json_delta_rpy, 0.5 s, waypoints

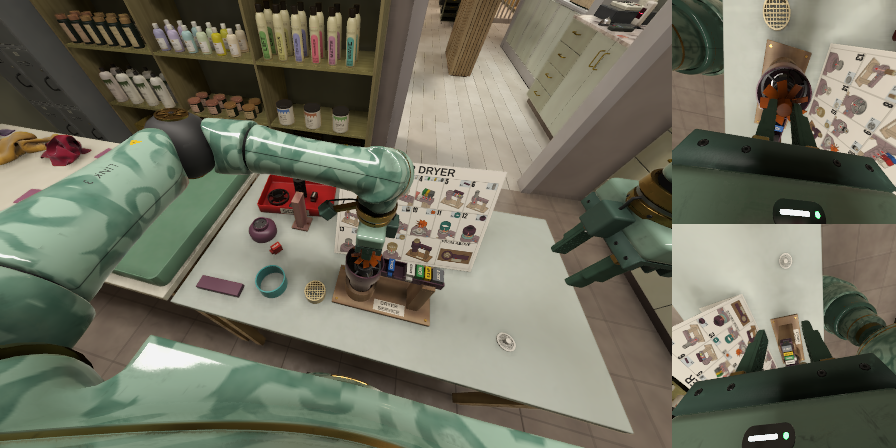R 357 -303 335, -1 1 -100, -100 2 1, 48. L 388 2 220, 0 -1 -100, 100 -1 0, 20. Base. Head 12 52. Camera 121 15 643, 60 13 -79, 21 -98 0

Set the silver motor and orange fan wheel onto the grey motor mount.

{"right": {"position": {"x": -0.2, "y": 0.1, "z": 0.1}}, "left": {"position": {"x": 0.1, "y": -0.1, "z": -16.9}, "grip": 0.09}, "head": {"pan": -0.1, "tilt": -0.1}}
